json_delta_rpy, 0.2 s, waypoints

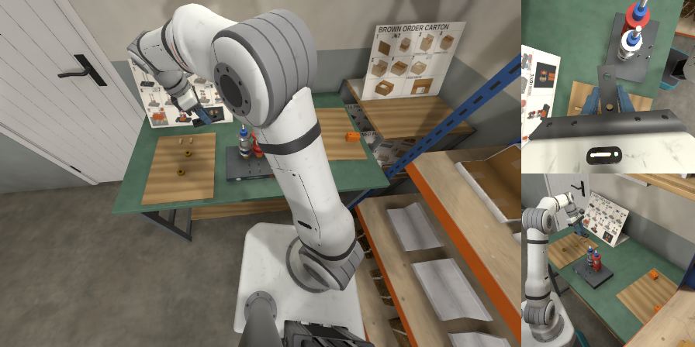R 457 389 236, 16 -30 -94, -88 -48 0, 32. Base. Camera -8 157 646, 53 5 -85, 9 -100 0

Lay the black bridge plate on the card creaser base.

{"arm": {"position": {"x": 1.1, "y": -48.8, "z": 18.8}, "rotation": {"roll": 0.0, "pitch": 0.0, "yaw": -8.0}, "grip": 0.00}, "base": {"forward": -0.6, "left": 0.1, "turn_left": 0.0}}
